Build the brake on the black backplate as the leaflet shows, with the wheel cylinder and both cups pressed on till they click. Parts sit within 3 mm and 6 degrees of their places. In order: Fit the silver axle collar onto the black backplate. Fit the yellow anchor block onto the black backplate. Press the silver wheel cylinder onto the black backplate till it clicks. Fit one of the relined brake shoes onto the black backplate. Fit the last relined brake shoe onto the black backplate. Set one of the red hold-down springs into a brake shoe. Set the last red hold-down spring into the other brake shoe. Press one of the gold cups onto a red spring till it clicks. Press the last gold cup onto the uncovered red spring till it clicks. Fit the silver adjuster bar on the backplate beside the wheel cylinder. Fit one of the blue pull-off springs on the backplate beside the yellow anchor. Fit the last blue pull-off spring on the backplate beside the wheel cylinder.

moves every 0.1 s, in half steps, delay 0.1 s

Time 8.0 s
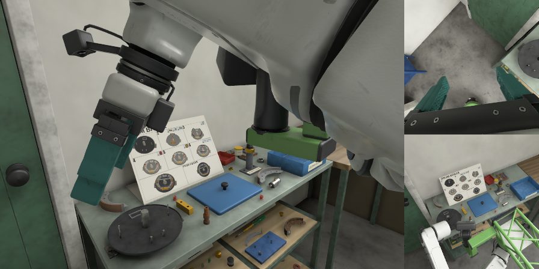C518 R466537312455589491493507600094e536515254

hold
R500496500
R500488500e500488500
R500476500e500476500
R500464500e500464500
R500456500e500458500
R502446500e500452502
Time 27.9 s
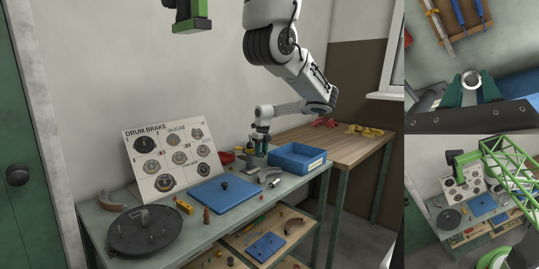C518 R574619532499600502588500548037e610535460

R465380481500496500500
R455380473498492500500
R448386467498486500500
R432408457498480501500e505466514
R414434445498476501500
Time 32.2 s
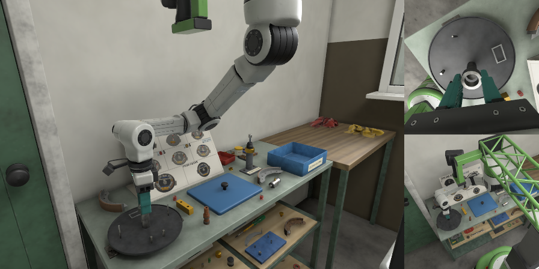C518 R452608399498600500459500591037e501552466

R500510500
R500512500
R502512500
R502510500
R502510500
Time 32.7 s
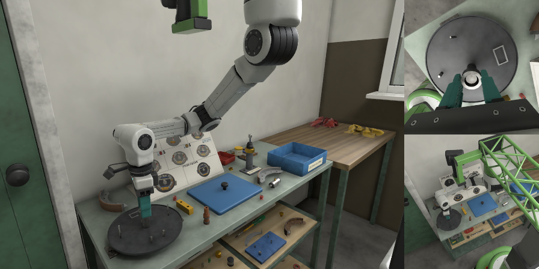C518 R452611399498600499459500591037e502552466

R502512500
R502512500
R502512500
R502510500
R502510500
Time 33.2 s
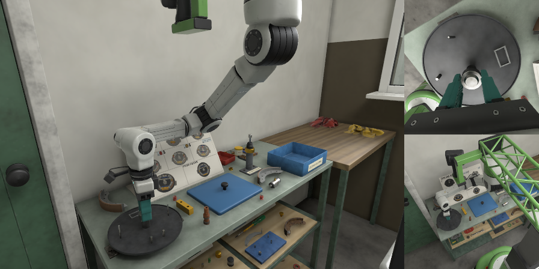C518 R452614399498600499459500591037e503553466

R502512500
R502512500
R502510500
R502510500
R502512500
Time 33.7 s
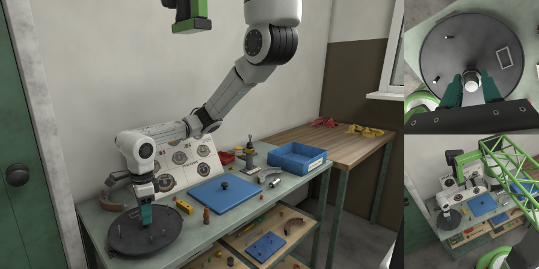C518 R452617399498600499459500591037e503554465

R502512500
R502510500
R502510500
R502512500
R502512500
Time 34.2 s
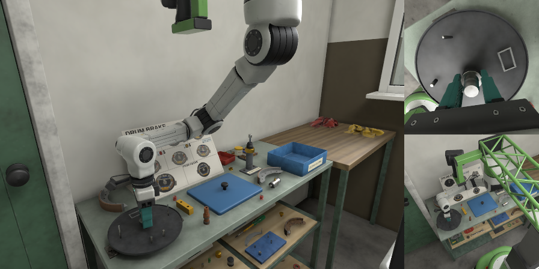C518 R452620399498600499459500591037e504555465

R502512500e507508496
R502510500
R502510500
R500498500
hold
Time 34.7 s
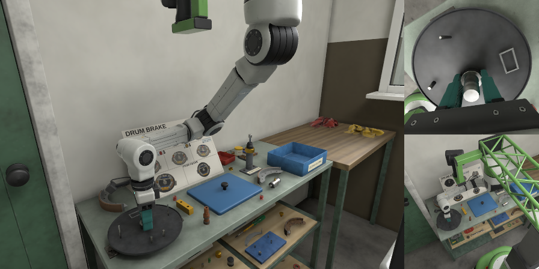C518 R452622399498600499459500591037e505556464

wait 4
R502500500
R502504500
R500510500
hold
R500500500
hold
hold
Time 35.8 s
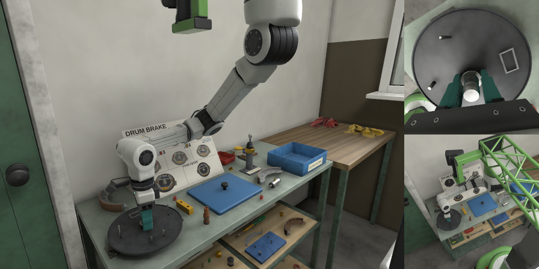C518 R452622399498600499459500591037e504556464

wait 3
R502500500500500500510
R502500500500500500507
hold
hold
R500496500
R500476500
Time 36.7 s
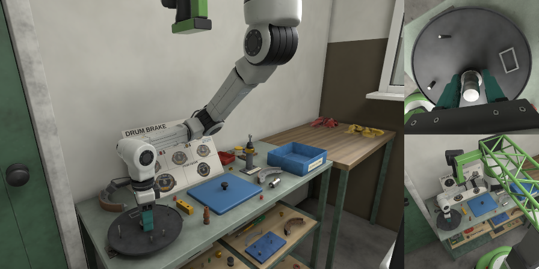C518 R452622399498600499459500591044e505556464

R500450502
R505426505500506502500
R512416511499512504494
R525438524498530508500e539500526
R537468535497548512500e575520524
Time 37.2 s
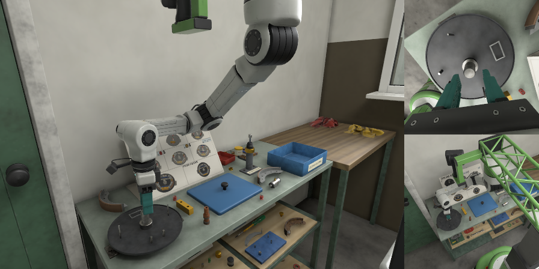C518 R454606400496600499465500594044e504552468

R542490541496558516500e589524523
R541496543498560516500e575504532
R543500543501558515500e569498531
R545500544503558515500e563494527
R543500545505560515500e553486527
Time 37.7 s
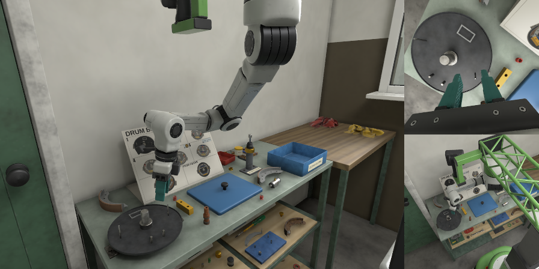C518 R465604412482598503517500599038e523554475

R542500547506560516500e533472533
R545506546507558514500e514464534
R547516546509558513500e500462533
R542534541508548510500e493468523
R533552533507536506500e502486511
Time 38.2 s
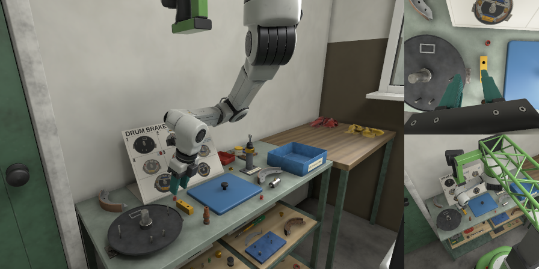C518 R477606424475594521564500577038e532547484

R523558524503522503500e510500500
R513550513e513506497
R507530506
hold
hold
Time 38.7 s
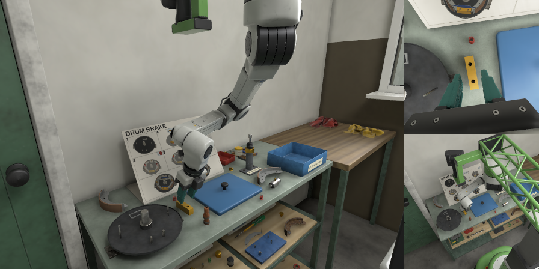C518 R481618428476593526574500567038e534546485

hold
hold
R495512505
R489526512
R491534510
R495536505500498500500
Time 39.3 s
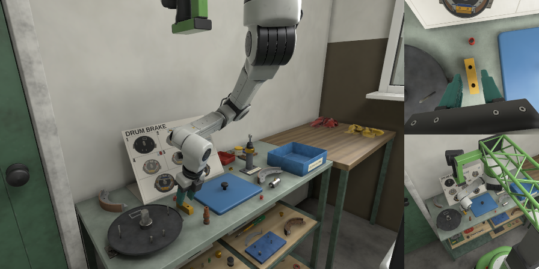C518 R480621429476593526574500568038e534547485

R498532500
R500524500500500500462
R500514498
R500506500
hold
